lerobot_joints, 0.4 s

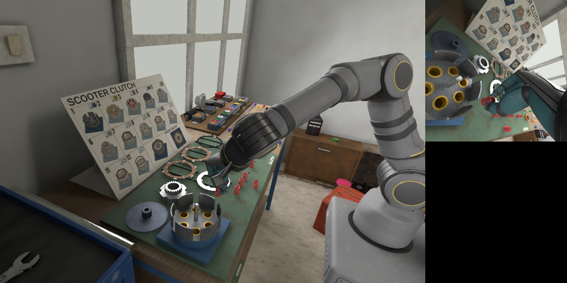R joints 1 26 50 96 -60 78 94, 459 190 929, -8 -16 -98, 86 -51 1, 5, tips 13 25 105, 13 49 106, 6 37 55. Torso joints 455. Base. Camera 303 620 1279, 35 -82 -45, -90 -42 7
{"j1.pos": 0.8, "j2.pos": 25.6, "j3.pos": 50.1, "j4.pos": 96.1, "j5.pos": -60.1, "j6.pos": 77.8, "j7.pos": 93.6, "grip.pos": 6, "thumb_x.pos": 13.1, "thumb_y.pos": 25.4, "thumb_z.pos": 104.5, "index_x.pos": 13.2, "index_y.pos": 48.9, "index_z.pos": 105.6, "middle_x.pos": 5.6, "middle_y.pos": 37.0, "middle_z.pos": 54.6, "t1.pos": 454.6, "forward.pos": 0.0, "left.pos": 0.0, "turn_left.pos": 0.0}

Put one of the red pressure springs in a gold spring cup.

{"j1.pos": -7.7, "j2.pos": 34.0, "j3.pos": 47.2, "j4.pos": 89.5, "j5.pos": -64.5, "j6.pos": 81.1, "j7.pos": 98.4, "grip.pos": 0, "thumb_x.pos": 13.9, "thumb_y.pos": 33.4, "thumb_z.pos": 102.6, "index_x.pos": 14.6, "index_y.pos": 41.9, "index_z.pos": 103.5, "middle_x.pos": 5.5, "middle_y.pos": 37.0, "middle_z.pos": 54.4, "t1.pos": 454.6, "forward.pos": 0.0, "left.pos": 0.1, "turn_left.pos": 0.0}
